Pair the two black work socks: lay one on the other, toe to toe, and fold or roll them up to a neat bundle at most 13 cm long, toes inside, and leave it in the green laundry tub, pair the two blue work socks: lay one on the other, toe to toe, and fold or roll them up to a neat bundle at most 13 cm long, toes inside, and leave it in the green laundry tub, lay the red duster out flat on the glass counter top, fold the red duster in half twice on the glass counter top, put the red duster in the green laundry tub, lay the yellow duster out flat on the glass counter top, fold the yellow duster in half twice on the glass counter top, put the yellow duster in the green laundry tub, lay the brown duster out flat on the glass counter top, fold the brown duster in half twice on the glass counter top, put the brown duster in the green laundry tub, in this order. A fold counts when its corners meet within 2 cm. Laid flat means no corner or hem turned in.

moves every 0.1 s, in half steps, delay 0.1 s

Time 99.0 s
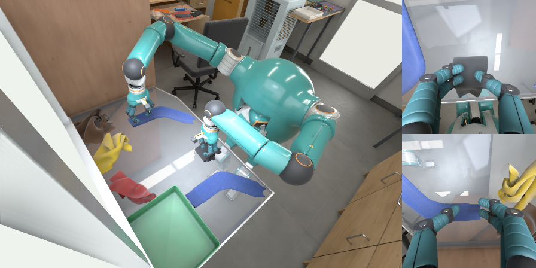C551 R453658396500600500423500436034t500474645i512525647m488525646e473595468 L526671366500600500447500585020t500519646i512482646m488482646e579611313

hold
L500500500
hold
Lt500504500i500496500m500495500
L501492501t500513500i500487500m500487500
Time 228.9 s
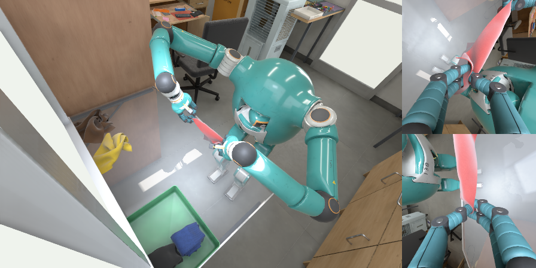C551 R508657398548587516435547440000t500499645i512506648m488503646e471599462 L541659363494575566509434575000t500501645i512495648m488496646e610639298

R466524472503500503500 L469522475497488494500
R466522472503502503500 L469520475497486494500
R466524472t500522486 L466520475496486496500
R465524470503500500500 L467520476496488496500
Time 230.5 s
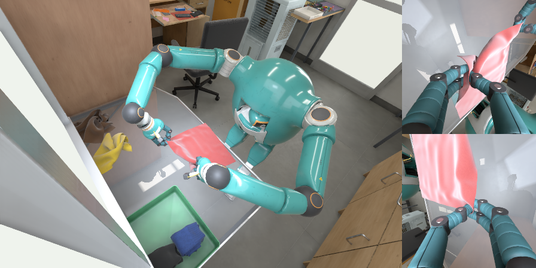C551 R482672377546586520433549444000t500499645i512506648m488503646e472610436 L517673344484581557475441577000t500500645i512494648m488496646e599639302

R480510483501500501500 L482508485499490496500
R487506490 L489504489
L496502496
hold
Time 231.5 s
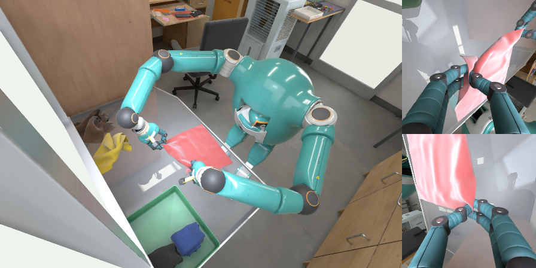C551 R478674374546587521433549444000t500499645i512506648m488503646e473612432 L513675341482582555468442575000t500500645i512494648m488497646e597639303

R479496513 L486496506499496499500
R476496516499498501500 L483496506500494497500
R470494518 L480494506501494499500
R469494520499498501500 L477492506500494500500
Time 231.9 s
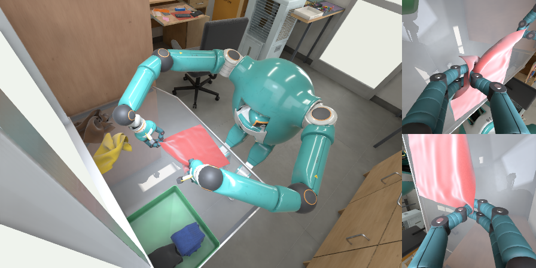C551 R473673377544587520433548443000t500499645i512506648m488503646e472612434 L510674342481582554465443574000t500500645i512494648m488497646e594638304

R469494520e499490510 L477492506500494500500
R469494520499498501500 L479494507500494500500
R472494517 L482494507501494499500
R473496516500498503500 L482494504
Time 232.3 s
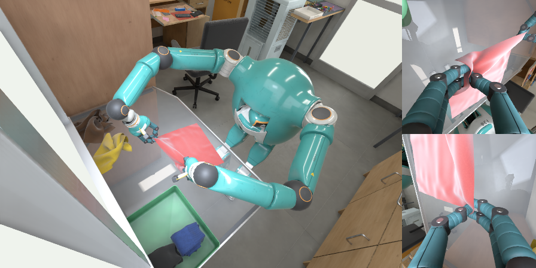C551 R467672380544588520433546442000t500499645i512506648m488503646e472611436 L505673344479582554463443573000t500500645i512494648m488497646e591638306

R476496516 L484496504499496499500
R482496513 L489496503499496499500
R490498507 L494498500
R494500503500500500500
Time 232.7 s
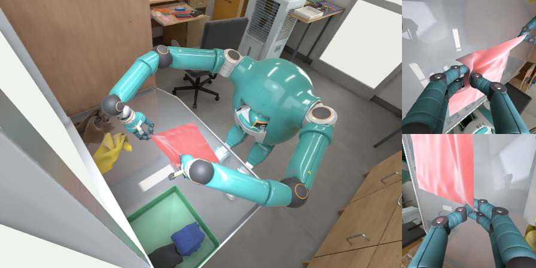C551 R463671383543588520433546441000t500499645i512506648m488503646e472611437 L502671345479582553460443572000t500500645i512494648m488497646e588636307

hold
hold
hold
R500506500 L501506493
R499512499 L499512490
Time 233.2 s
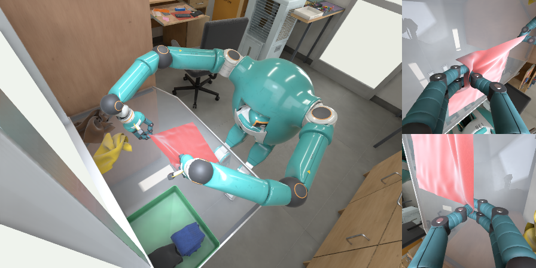C551 R462671383543588520433545441000t500499645i512506648m488503646e472611437 L501671345478582553460443572000t500500645i512494648m488497646e588637308

R497516497 L497516489
R496516499 L497516486
R499514499 L499516487
R499512499 L497516489
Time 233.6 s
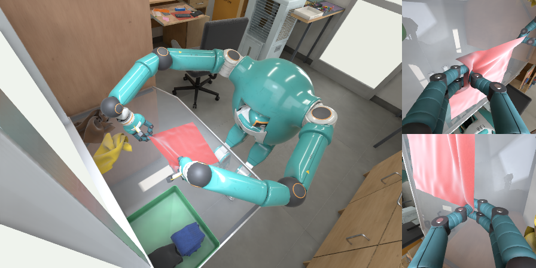C551 R462674383543588520433546441000t500499645i512506648m488503646e472613436 L500674343478582553460443572000t500500645i512494648m488497646e587638308

R497508500
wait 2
L504502496
Ri500480489 Lt500479487i500520489m500516491
Rt500511492i500489493m500493495 L504500496t500490492i500511493m500507495
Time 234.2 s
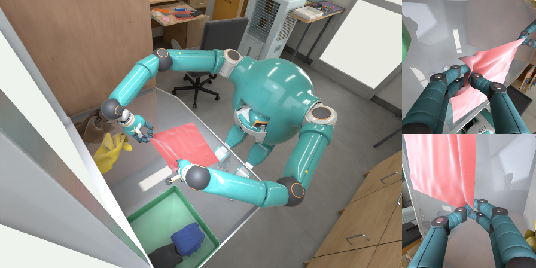C551 R462676382543588520433546441000t500499645i512506648m488503646e472614435 L500676342478582553460443572000t500500645i512494648m488497646e587638308

R499498501t500491499i500506498m500509500 L503496497t500510499i500494498m500491499
R496496501t500479501i500517499m500516501 L501494496t500518500i500483499m500484500
R496494501t500477501i500519500m500522502 L503494494t500525502i500480500m500478501
R497494497t500481501m500518501 L503494494t500519501m500483501
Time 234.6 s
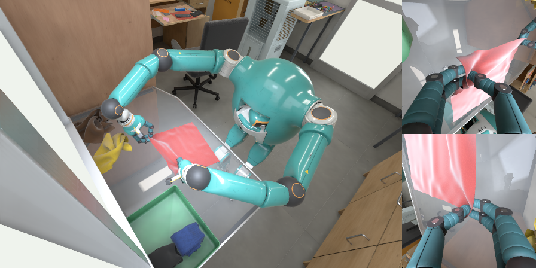C551 R461675383543588520433545441012t500485645i512516646m488513646e472613435 L500675342479582553460443572010t500513644i512485646m488487646e587638308

R496494496t500492500i500506500m500509500 L503494494t500510501i500493501m500491501
R496494496m500503500 L504494493t500502500i500498500
R496494496 L504494493
R494494497 L504494493
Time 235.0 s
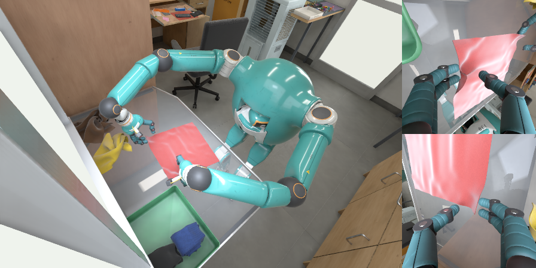C551 R460674382543588520433546441035t500473645i512525647m488525646e472613434 L501674341479582553460443572035t500527645i512474647m488475647e587637308

R493492496499500501500 L503492492m500501500
R493480499494500506500 L506480489496496499500
R493468501493500510500 L510468484492492497500
R492462503492500514500 L513462484490490496500
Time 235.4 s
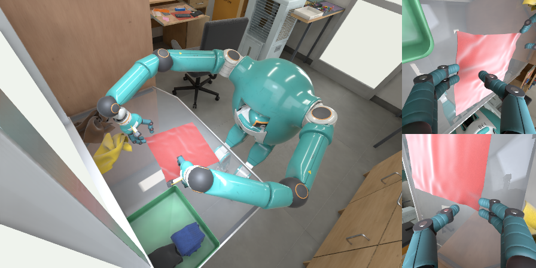C551 R459670381540590518432542440035t500473645i512525647m488525646e472610436 L502670338478583551458445572034t500526645i512475646m488475647e589634306

R492462503492500514500 L514464483490488496500
R493460501490500513500e501466527 L513464484490488496500e508486494
R493464501492500511500 L511466483490490496500e510468493
R496478501496502507500 L507480490494494497500
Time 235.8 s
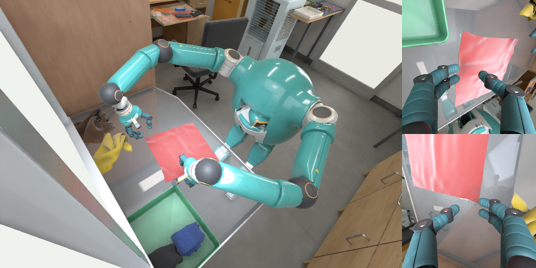C551 R457663382532594513429533438035t500473645i512525647m488525646e472605441 L505663335477587544451451572034t500526645i512475646m488475647e591630305

hold
R499502499500500500500
R499500499
hold
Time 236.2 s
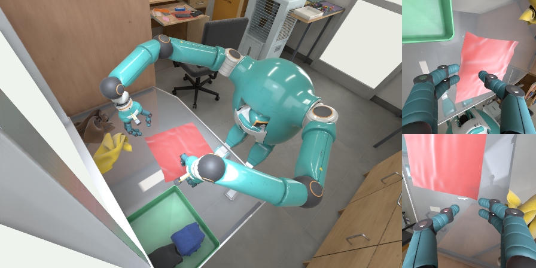C551 R457661382529595510427529438035t500473645i512525647m488525646e472603442 L506661333477588541448453572034t500526645i512475646m488475647e592627304

hold
R500500503 L499498501
hold
hold
hold
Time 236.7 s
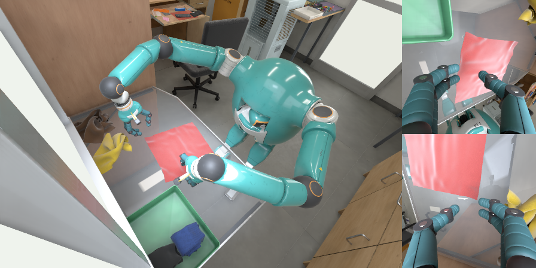C551 R457660382529595510427529438035t500473645i512525647m488525646e472603443 L505660334477588541448453572034t500526645i512475646m488475647e592626304

R508500503500500503500t500502500i500499500m500499500 L510502510499486496500t500499500i500501500m500502500
R517502508500502503500t500508498i500494499m500494499 L518504518497472492500t500492498i500506499m500507498
R527502513499502504500t500502500i500498500m500499500 L524506521497468489500t500498500i500501500m500502500
R531504514497502506500t500508497i500493498m500493498 L523506520497468489500t500492498i500506499m500506499
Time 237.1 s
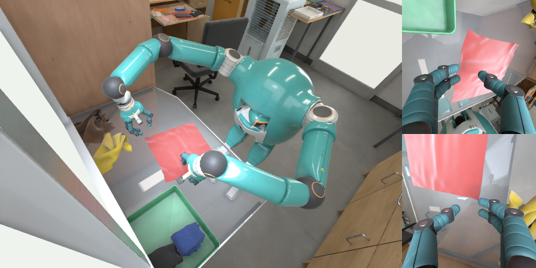C551 R458661383528596510427528438031t500476645i512524646m488524646e472603445 L507661335475589537440456567030t500524645i512476646m488478646e594626303

R533504515497504506500t500498501i500501501m500501501 L521506521497468489500t500501501i500500501m500499501
R535504518497504506500t500503500i500497500m500497500 L521506521497468489500t500497500i500503500m500503500
R540504520497504508500t500497502i500502501m500502501 L521506521496468487500t500503502i500499501m500497501
R542504520497504508500 L521504521496468487500t500503501m500498500
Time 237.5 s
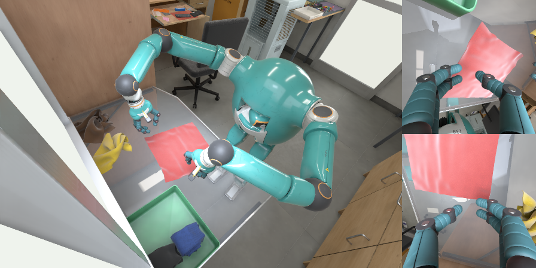C551 R465662386523597508424523439025t500479645i512521646m488521646e471601453 L512662340475592529422463551024t500520645i512479646m488480646e597624301

R544506521497504508500 L521504518497468489500
R548506522497504508500e504488535 L521506518497466489500i500499500
R548506522497504508500e506486531 L521506518497466489500
R548506522497504508500e506486531 L521506521497468489500
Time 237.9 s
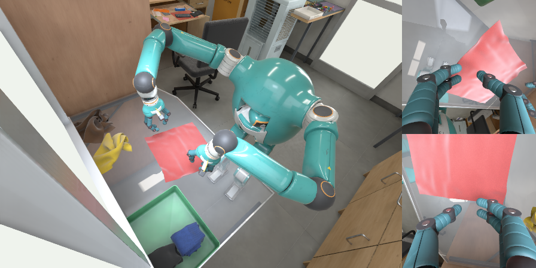C551 R475663391517598505421516441027t500478646i512522647m488522646e471599461 L516664344477595521409471531028t500523646i512478647m488478646e597622301

R550508524497504508500 L521506521496468487500
R550506524497504508500 L521506521496468487500
R548506522499504507500 L520506520497468489500
R547506521497504508500 L520504520496468490500
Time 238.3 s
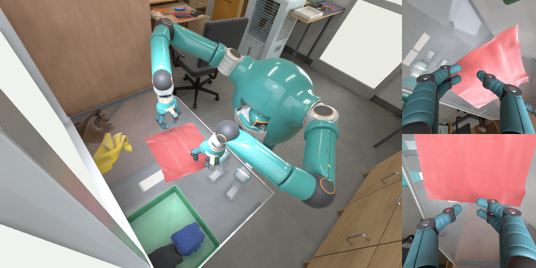C551 R485665396510599503418510443027t500477646i512522647m488522646e472597467 L521665348481597513402480508028t500523646i512478647m488478646e596620302

R547506521497504508500 L520506520496468490500
R545506522496504507500 L521506521497468489500
R542506520497504506500 L520506520497466489500
R537506517499504507500 L520506520496468487500
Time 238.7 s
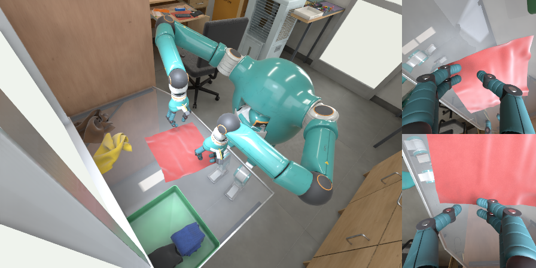C551 R495666400503600500416503446027t500477646i512522647m488522646e473596471 L526666352486599506402487485028t500523646i512478647m488478646e593618303

R533504515499504507500 L520506520496468487500
R531504514499502504500 L520504520497468489500
R527504513499502504500 L520504520497468489500e483488511
R521502510 L518506518497470489500e483490511
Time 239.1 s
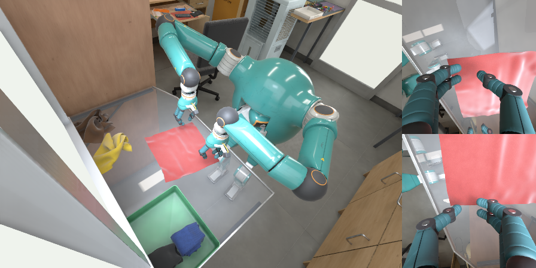C551 R503667404499600499415498448027t500477646i512522647m488522646e473595471 L530667357493600501408494462028t500523646i512478647m488478646e589616306

R513502507 L511504511499480493500e490494507
R504500501500500500500
R500500500
hold
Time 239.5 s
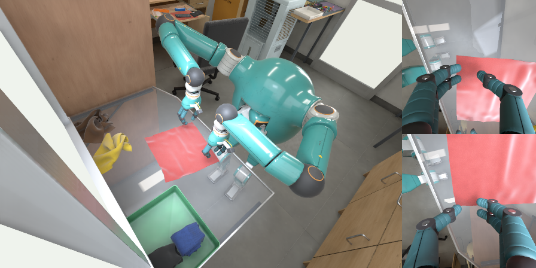C551 R506667405497600498414496449027t500477646i512522647m488522646e473595471 L533668359498600499414498448028t500523646i512478647m488478646e587615307

R500502500 L500502500
R501516499 L501514501
R504530499501498499500 L501528501501500499500
R504536499e494508489 L500536500
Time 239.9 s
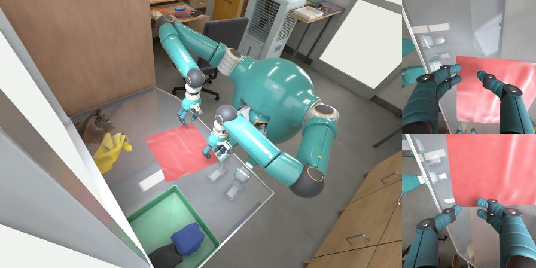C551 R506671405497600499415497448027t500477646i512522647m488522646e473596469 L533671359499600500414499448028t500523646i512478647m488478646e587617307

R503534500501498499500e496506490 L500534500501500499500
R503524500 L501526501
R501514499 L500514500
R500510500 L500510500
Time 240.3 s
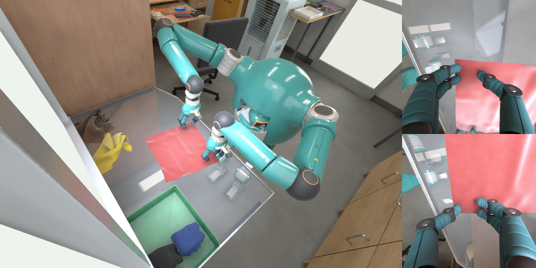C551 R506676405498600499415498447027t500477646i512522647m488522646e472597468 L533676359500600500414500448028t500523646i512478647m488478646e587620307

R500510500 L500510500
hold
hold
Rt500499500
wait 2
Rt500499500
R499502501 L501502499
R497502500t500499500
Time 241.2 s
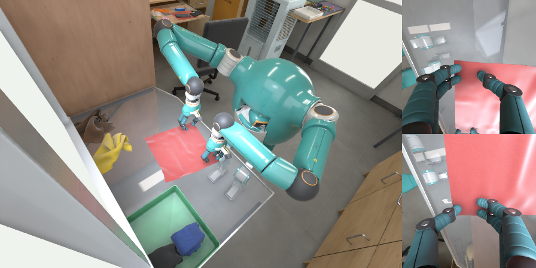C551 R506677405498600499415498447028t500477645i512522647m488522646e472598467 L533678359500600500414500448028t500523646i512478647m488478646e587621307

hold
L499502499
hold
hold
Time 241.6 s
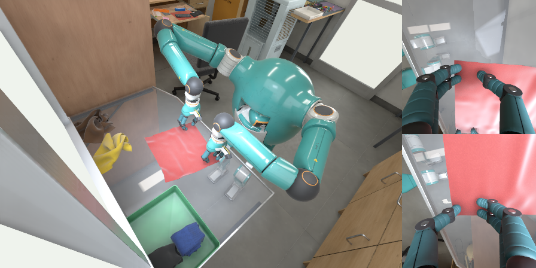C551 R506677405498600499415498447028t500477645i512522647m488522646e472598467 L533678359500600500414500448028t500523646i512478646m488478646e587621307

R500504500 L500504500
R500506500 L500506500
R500506500
hold
Rt500499501
Lm500499501
Rt500503501i500496500m500496500 L500506500t500496500i500503501m500503501
R500506500t500504500i500495500m500495500 L501506501t500495500i500504500m500504500
R501506501t500504500i500495500 L503506503t500495500i500504500m500505500
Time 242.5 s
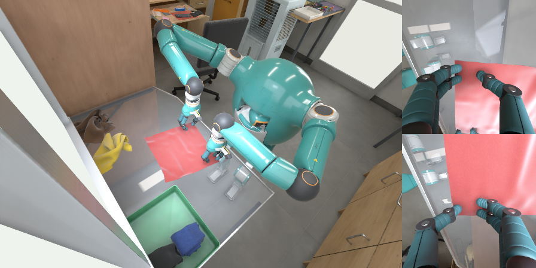C551 R506677405498600499415498447023t500480645i512519647m488519646e472598467 L533678359500600500414500448022t500520646i512481646m488481646e587621307

R501506501t500504500i500495500m500495500 L504506501t500495500i500504500m500505500
R501504501t500504500i500495500m500495500 L504504501t500495500i500504501
R501504501t500503501i500495500 L506504503t500495500i500504501m500504501
R503504503t500503501i500495500m500496500 L506504503t500495500i500504501m500504501
